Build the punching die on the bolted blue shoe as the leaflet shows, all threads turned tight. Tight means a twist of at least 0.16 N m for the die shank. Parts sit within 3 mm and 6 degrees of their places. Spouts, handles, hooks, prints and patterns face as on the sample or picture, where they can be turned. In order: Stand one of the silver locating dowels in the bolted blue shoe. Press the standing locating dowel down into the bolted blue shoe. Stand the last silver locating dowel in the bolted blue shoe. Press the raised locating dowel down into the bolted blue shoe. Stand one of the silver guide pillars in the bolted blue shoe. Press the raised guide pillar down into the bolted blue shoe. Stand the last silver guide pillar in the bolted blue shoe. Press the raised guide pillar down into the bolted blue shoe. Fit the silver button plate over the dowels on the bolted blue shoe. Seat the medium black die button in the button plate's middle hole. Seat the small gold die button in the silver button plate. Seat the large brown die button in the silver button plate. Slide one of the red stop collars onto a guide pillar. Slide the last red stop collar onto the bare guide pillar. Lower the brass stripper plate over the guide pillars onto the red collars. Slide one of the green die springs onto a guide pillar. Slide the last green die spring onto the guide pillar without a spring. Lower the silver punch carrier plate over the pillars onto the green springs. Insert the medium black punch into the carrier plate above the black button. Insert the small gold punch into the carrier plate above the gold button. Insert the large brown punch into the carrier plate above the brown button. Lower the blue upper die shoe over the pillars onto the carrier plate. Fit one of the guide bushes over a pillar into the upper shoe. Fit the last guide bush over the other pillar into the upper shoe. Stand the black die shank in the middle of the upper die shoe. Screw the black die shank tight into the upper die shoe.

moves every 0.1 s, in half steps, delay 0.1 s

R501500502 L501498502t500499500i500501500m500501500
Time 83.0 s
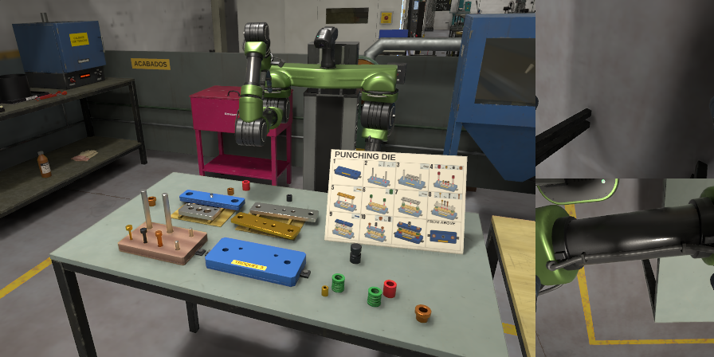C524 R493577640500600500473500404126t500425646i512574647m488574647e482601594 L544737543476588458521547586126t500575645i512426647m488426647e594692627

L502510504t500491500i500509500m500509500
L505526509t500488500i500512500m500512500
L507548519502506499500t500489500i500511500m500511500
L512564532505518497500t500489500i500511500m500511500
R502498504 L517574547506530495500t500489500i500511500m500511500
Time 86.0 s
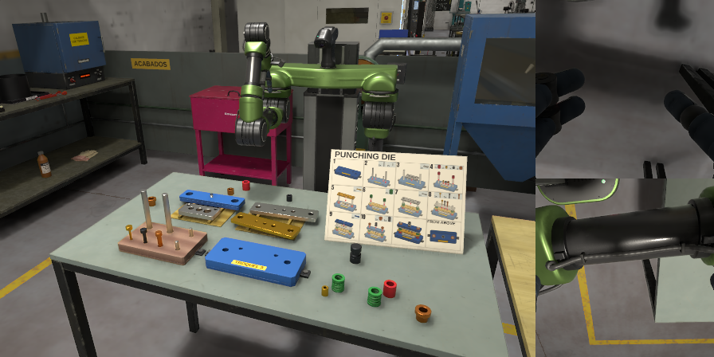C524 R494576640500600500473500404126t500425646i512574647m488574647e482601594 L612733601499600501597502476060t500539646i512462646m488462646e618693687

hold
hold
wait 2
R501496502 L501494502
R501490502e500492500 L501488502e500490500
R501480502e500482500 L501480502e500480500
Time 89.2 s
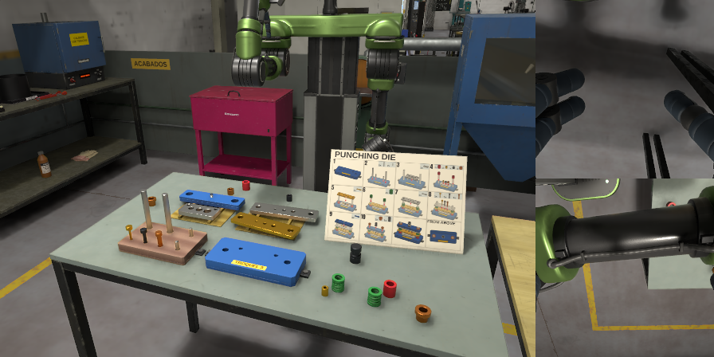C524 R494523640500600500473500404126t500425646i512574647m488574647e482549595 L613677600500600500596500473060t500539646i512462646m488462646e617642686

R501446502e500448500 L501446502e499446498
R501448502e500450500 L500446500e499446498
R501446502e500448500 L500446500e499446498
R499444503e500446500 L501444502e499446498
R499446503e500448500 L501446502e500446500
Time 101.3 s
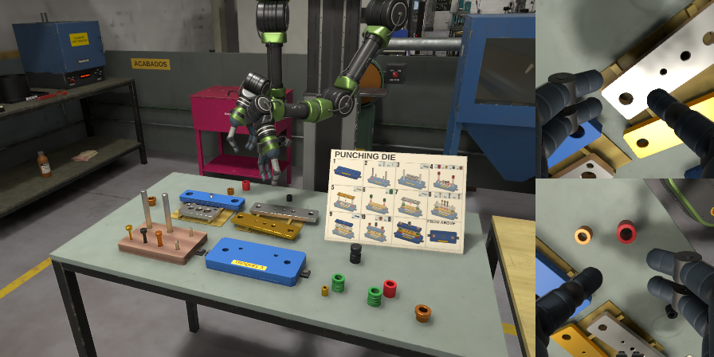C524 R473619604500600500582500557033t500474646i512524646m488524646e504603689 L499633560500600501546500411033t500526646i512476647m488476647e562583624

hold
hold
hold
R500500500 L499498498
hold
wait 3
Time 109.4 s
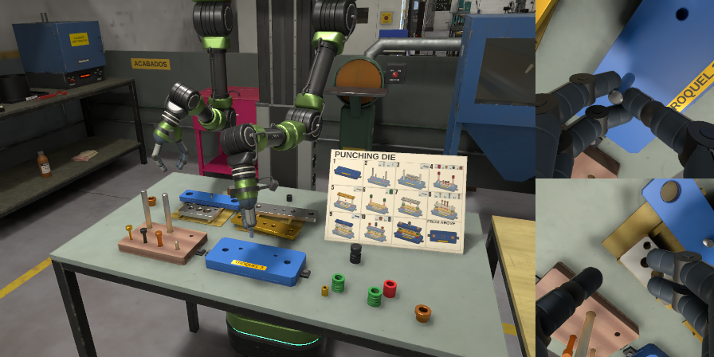C524 R417619559500600500584500555033t500474646i512524646m488524646e450603643 L489634484503598520519519404000t500506644i512489647m488500643e527587564

L578510469
L556516479
L534516488
L518510496
hold
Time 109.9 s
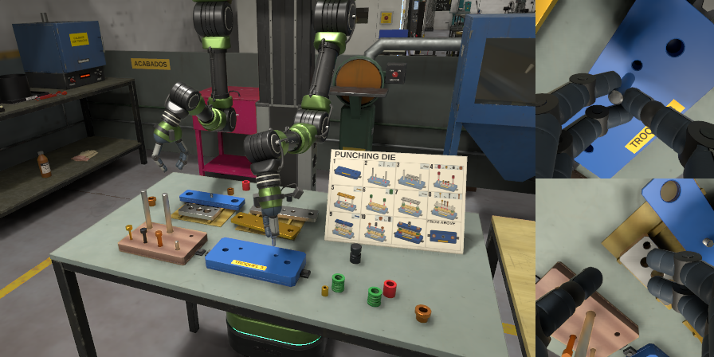C524 R417619559500600500584500555033t500474646i512524646m488524646e450603643 L502637479503598520519519404000t500506644i512489647m488500643e533588562

L503500501
hold
hold
Lt500484492i500524488
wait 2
L499498503
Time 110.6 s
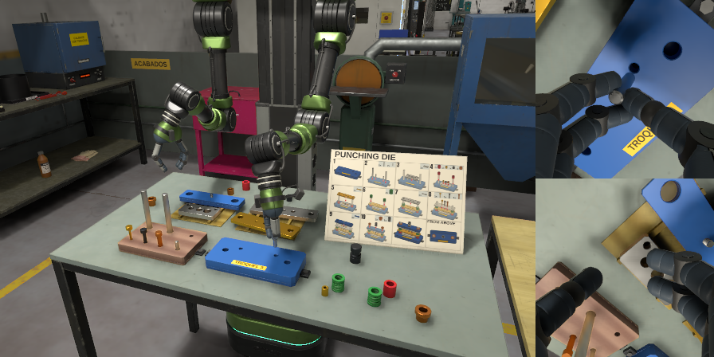C524 R417619559500600500584500555033t500474646i512524646m488524646e450603643 L502637478503598520519519404000t500506644i512489647m488500643e533588562

hold
hold
hold
L503512501502500499500
L504526499504500501500
L506534498506500500500
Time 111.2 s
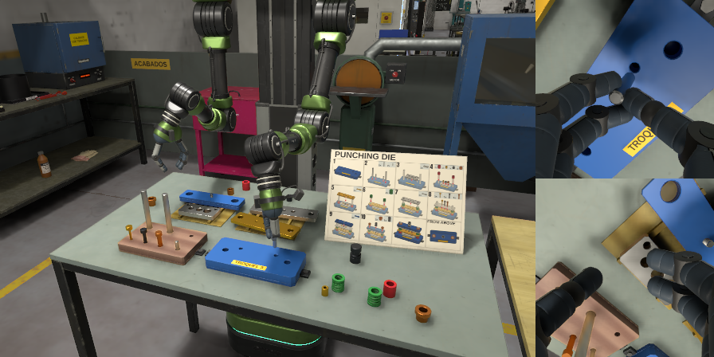C524 R417619559500600500584500555033t500474646i512524646m488524646e450603643 L502638478503598521519520404000t500506644i512489647m488500643e533588562

L506532498509500501500
L504526499
L503520501
L501516502
L501512504
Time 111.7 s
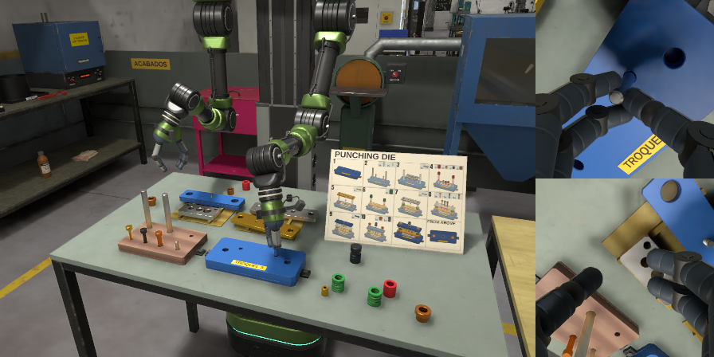C524 R417619559500600500584500555033t500474646i512524646m488524646e450603643 L503644478503597525519524405000t500506644i512489647m488500643e533586560

L501512504
L501512504
L501508504
L501502504
Lt500485493i500524487
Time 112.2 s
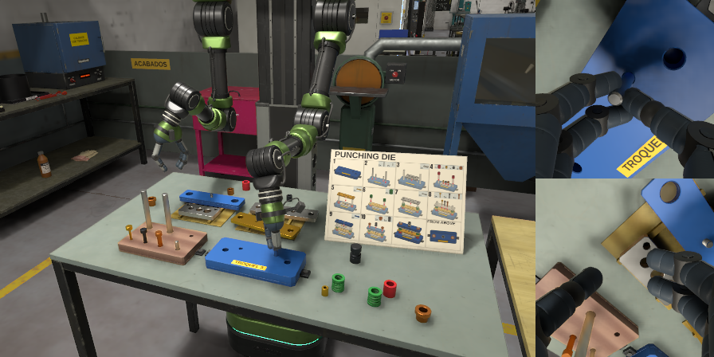C524 R417619559500600500584500555033t500474646i512524646m488524646e450603643 L503645478503597525519524405000t500506644i512489647m488500643e533586560

hold
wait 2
L501502504t500492497i500513495m500504498
Lt500499500i500500501m500500501
Lt500501500i500499500m500498500
Lt500503500i500498500m500497500
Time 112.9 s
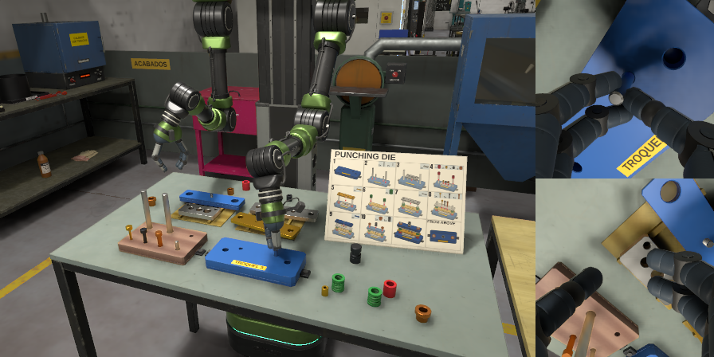C524 R417619559500600500584500555033t500474646i512524646m488524646e450603643 L503645478503597525519524405000t500507644i512488647m488500643e533586560

Lt500504499i500497499m500496499
Lt500509500i500493499m500489501
Lt500519501i500484499m500479503
Lt500522501i500481500m500475503
Lt500516501i500487500m500480502
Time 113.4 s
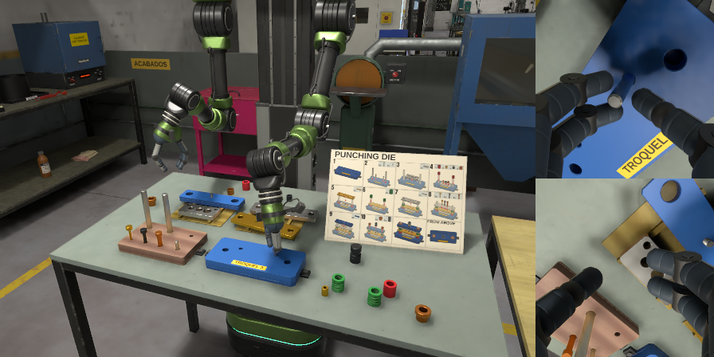C524 R417619559500600500584500555033t500474646i512524646m488524646e450603643 L503645478503597525519524405016t500517645i512480647m488489644e533586560

L501498502m500488501
hold
Lm500497500
hold
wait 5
L501490502
